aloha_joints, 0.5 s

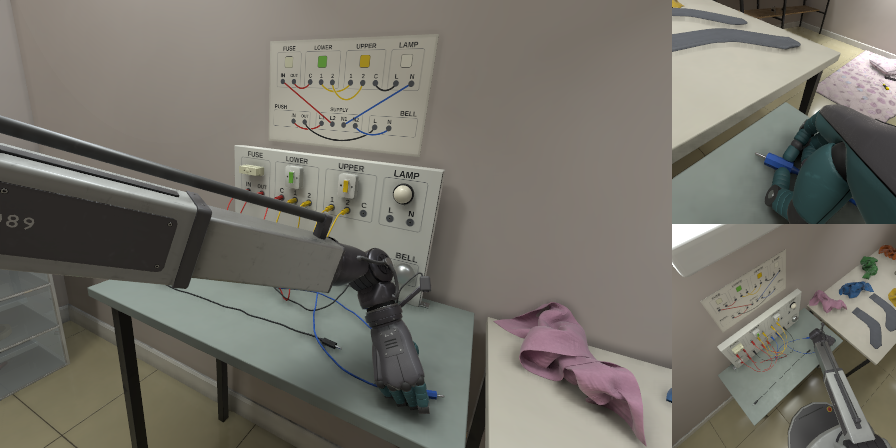R joints 14 71 185 -42 -77 149, 657 -291 775, 36 -31 -88, -76 -65 -8, 0, tips 19 36 103, 19 58 102, 6 34 81, -9 30 74, -16 31 64. Torso joints 667. Base. Camera 239 -446 1191, 70 65 -29, 70 -71 8
[0.237, 1.243, 0.185, -0.741, -1.339, 2.593, 0.00, 0.019, 0.036, 0.103, 0.019, 0.058, 0.102, 0.006, 0.034, 0.081, -0.009, 0.030, 0.074, -0.016, 0.031, 0.064, 0.667, 0.000, 0.000, 0.000]

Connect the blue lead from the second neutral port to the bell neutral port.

[0.237, 1.254, 0.181, -0.739, -1.346, 2.588, 0.00, 0.018, 0.042, 0.100, 0.020, 0.051, 0.100, 0.007, 0.032, 0.073, -0.008, 0.028, 0.067, -0.016, 0.030, 0.059, 0.667, 0.000, 0.000, 0.000]
